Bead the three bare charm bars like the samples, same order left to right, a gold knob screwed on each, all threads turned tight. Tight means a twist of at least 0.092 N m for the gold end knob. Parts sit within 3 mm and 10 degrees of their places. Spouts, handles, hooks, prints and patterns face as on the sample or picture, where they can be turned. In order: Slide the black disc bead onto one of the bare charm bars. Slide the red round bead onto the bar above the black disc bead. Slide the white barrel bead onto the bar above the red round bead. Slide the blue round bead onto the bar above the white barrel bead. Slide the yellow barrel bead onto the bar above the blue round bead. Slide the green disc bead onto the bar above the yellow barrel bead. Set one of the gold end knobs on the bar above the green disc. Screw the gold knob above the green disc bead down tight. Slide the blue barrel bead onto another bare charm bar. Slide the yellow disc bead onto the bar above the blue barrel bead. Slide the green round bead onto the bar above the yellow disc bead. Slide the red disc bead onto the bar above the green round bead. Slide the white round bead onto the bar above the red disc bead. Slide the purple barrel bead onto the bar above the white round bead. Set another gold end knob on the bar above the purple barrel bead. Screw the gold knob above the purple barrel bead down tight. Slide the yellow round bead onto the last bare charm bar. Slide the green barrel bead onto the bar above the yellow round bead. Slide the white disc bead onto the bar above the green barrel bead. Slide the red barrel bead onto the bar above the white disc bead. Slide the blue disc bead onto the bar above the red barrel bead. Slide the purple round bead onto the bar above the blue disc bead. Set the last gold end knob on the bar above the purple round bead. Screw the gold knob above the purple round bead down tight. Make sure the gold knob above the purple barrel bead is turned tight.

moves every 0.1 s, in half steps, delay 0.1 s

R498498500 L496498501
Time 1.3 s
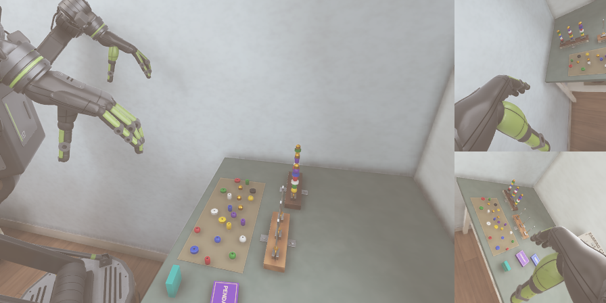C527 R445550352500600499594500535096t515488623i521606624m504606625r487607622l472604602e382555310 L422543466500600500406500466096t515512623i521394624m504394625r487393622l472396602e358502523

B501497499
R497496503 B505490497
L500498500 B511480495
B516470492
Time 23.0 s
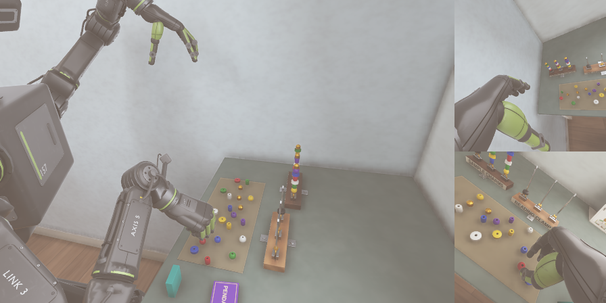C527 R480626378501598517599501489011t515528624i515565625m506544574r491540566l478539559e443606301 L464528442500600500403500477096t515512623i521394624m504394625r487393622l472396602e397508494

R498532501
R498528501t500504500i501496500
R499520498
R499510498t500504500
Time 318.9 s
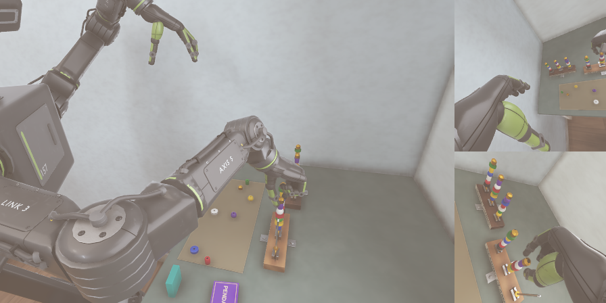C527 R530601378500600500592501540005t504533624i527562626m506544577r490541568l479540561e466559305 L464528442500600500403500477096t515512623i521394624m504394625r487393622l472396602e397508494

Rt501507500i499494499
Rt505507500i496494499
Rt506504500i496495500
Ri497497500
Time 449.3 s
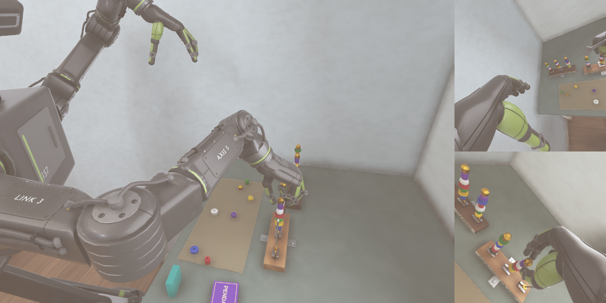C527 R530602379499600500598501520023t515527624i523565625m506565625r490540566l479539560e467560307 L464528442500600500403500477096t515512623i521394624m504394625r487393622l472396602e397509493

R498496501502472499500t500501500
R498498501
hold
Rt500502500m500499500
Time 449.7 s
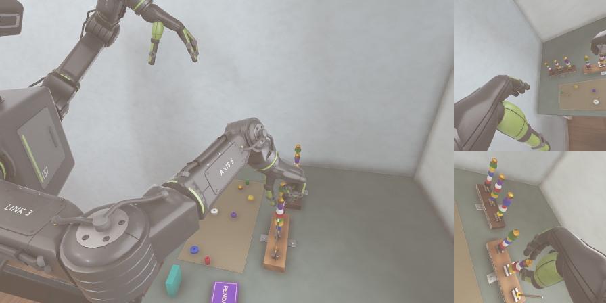C527 R530602379499600500592501540023t515528625i523565625m506565625r490540566l479539560e466560305 L464528442500600500403500477096t515512623i521394624m504394625r487393622l472396602e397509493

Rt500506500i500496500m500495500
R497498497
Rt500506500i500496500m500495500
Rt500505500i500496500m500495500
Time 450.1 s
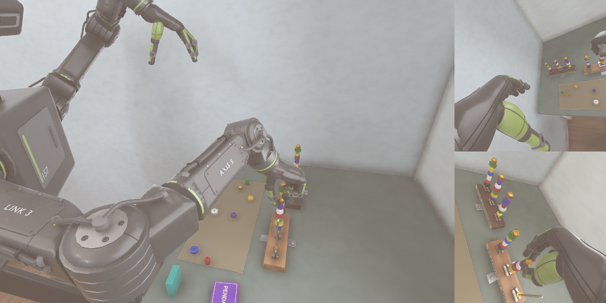C527 R530602379499600500592501539013t515533625i523561625m506560625r490540566l479539560e466560305 L464528442500600500403500477096t515512623i521394624m504394625r487393622l472396602e397509493

Rt500501499i500496500m500495500
Rt500500499i500496500m500500499
Rt500504499i500499500m500498499
Rt501514496i499497498m500494497r500500499l500500499
Rt502522493i499493497m499490496r500500497l501500497
Rt502519493m499491496
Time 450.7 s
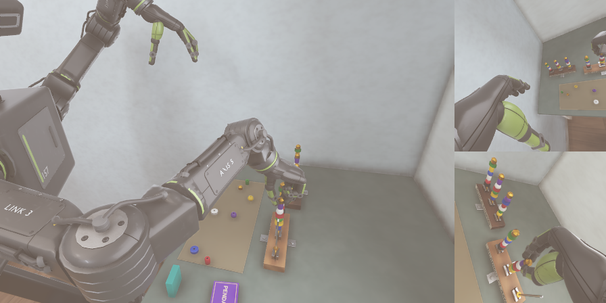C527 R530602379499600500592501539009t515535624i523558625m507559625r490540565l478539559e466561305 L464528442500600500403500477096t515512623i521394624m504394625r487393622l472396602e397509493

Rt501518494r500500497l501501497
Rr500500497l501500498
R500496500499514498500t501518494m500490496l500500498
R499496498499538498500t501519493i498494498r500500497l500500498
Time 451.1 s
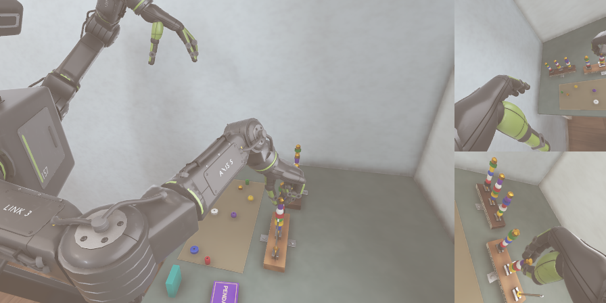C527 R530602379499600500592501538007t516536624i524557625m506558625r490540561l479540555e466560306 L464528442500600500403500477096t515512623i521394624m504394625r487393622l472396602e397509493

R499498498500552500500t502521492i498493497m500489495l500500498
R500498500500556500500t501518493m499490495r500501497l500501498
R499496498500542500500t502517494i499494498m499491496l500501498e509488529
Rt503520493i498493498m499491496
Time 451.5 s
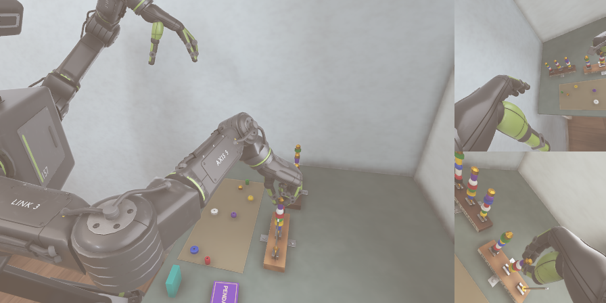C527 R530602379499600500600501503006t514536624i524557624m506557625r490540558l479540553e468559311 L464528442500600500403500477096t515512623i521394624m504394625r487393622l472396602e397509493

R499496498t505522491i498492497m500490495r500501499l500501499
Rt505524490i498491496m500489494l500501499
hold
R500496500500510500500m499489495r499501499
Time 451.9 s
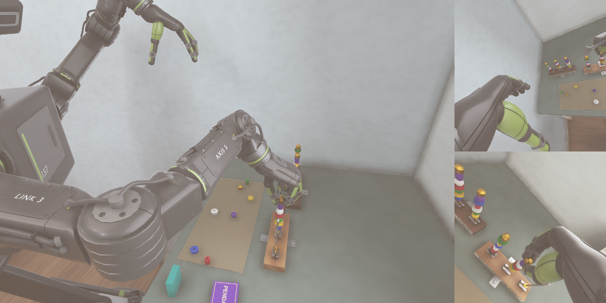C527 R530602379499600500600501499005t514537624i524557624m506557625r490541557l478542551e468559311 L464528442500600500403500477096t515512623i521394624m504394625r487393622l472396602e397508493

R498496501500526500500t505524490
R498496501497526499500
hold
R499494498500502500500t508523490m500488494r500501499
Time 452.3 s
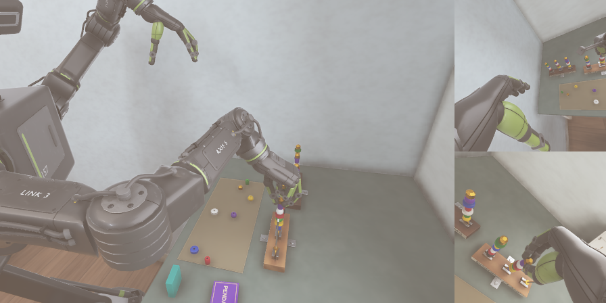C527 R530602379499600499599500484005t512537624i524556624m505558625r490542556l478542551e469559315 L464528442500600500403500477096t515512623i521394624m504394625r487393622l472396602e397508493

hold
hold
R499496498500510500500
R500496500500522500500
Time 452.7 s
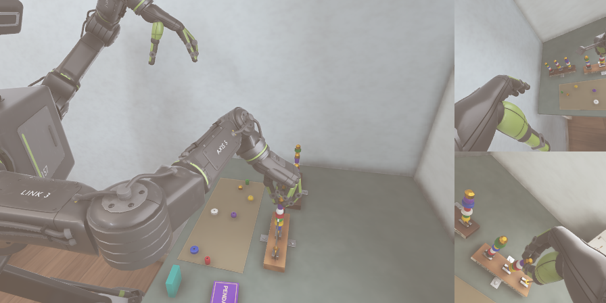C527 R530602379499600500598501482005t513537624i524556624m506558625r490543556l478542551e469559316 L464528442500600500403500477096t515512623i521394624m504394625r487393622l472396602e397508493

R500494500500522500500
hold
Rt510523491
hold
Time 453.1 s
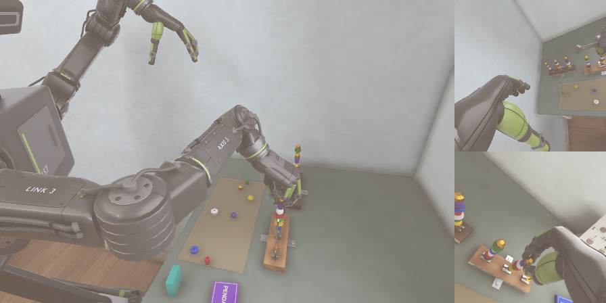C527 R530602379499600500596501472005t512537624i524556624m506558625r490543556l478542551e469559318 L464528442500600500403500477096t515512623i521394624m504394625r487393622l472396602e397508493

hold
R497496499500506500500
R497496499499514498500t511524490
R498496501500512500500
R498494501500506500500
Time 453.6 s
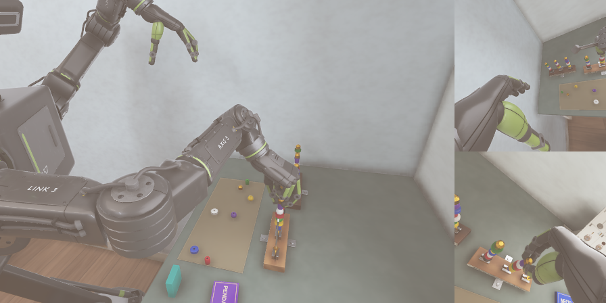C527 R530602379499600499594501466005t512537624i524556624m506558625r490543556l478542551e470559320 L464528442500600500403500477096t515512623i521394624m504394625r487393622l472396602e397508493

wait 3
Rt512524490i497491497
hold
R500492500
hold
Rt513524490m499486493
hold
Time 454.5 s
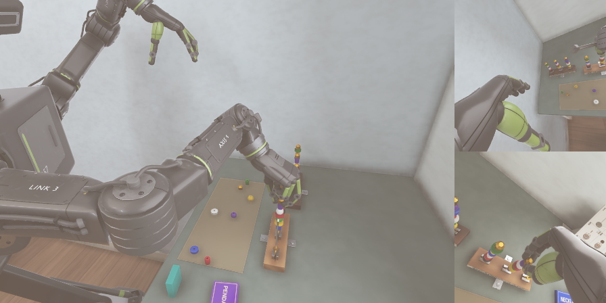C527 R530602379499600499594501466005t513537624i524556624m506558625r490543556l478542551e470558320 L464528442500600500403500477096t515512623i521394624m504394625r487393622l472396602e397508493

Rt512523490m500487493
R497494497500498500500t497508497i499497499m501494497
R491494499500494500500t488486505i501501500m500503501
R492494501500488500500t488484505i501503500m499505501
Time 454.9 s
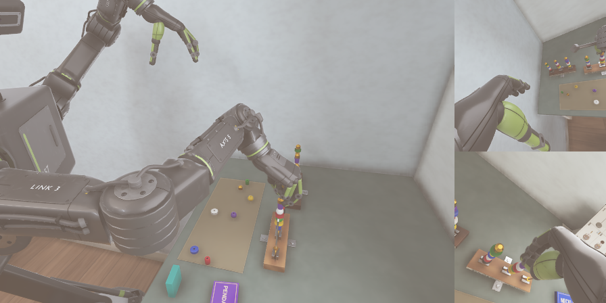C527 R531602379500600500594500467000t527550619i523556625m506556625r490543556l478542551e470558320 L464528442499600500403499477096t515512623i521394624m504394625r487393622l472396602e397508493

R491496499501482502500t488482505i501504500m500506501
R494502496501468502500t489482502i500506500m500507499r500498502l500499502
R497504497500450500500t493488500i500506501m501506499r500499504l501498503
R499502496500440500500t498495500m501503500r500497505l501498505e489502455
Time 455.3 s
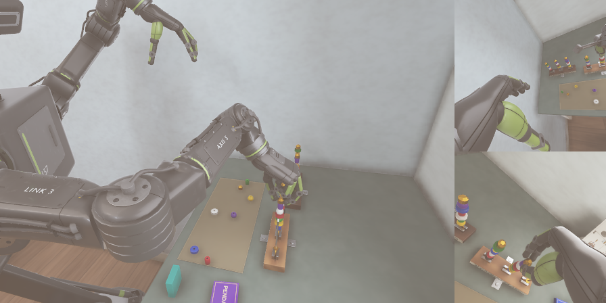C527 R530601379499600500599501486019t515530624i524562625m506565625r490542557l478541552e468559314 L463528442500600500403500477096t515512623i521394624m504394625r487393622l472396602e397508493

R499500498501436502500t501500500m501500500r500499506l500499503
R497498499500452500500t502502500i500501500l500500502
Rm500499500r500501503l500500502
Rt501501500r500500502
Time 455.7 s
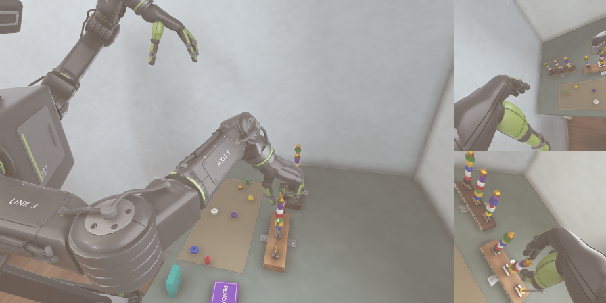C527 R530602379500600499597500524023t514527624i524565625m507566625r490540563l478540556e467560307 L464528441500600500403500477096t515512623i521394624m504394625r487393622l472396602e397508493

R498498501r500500502l501500502
Rt500501500i500499500m500499500r500500502l501500502
R499500498t500505500i500495500m500495500
R499502496501500502500
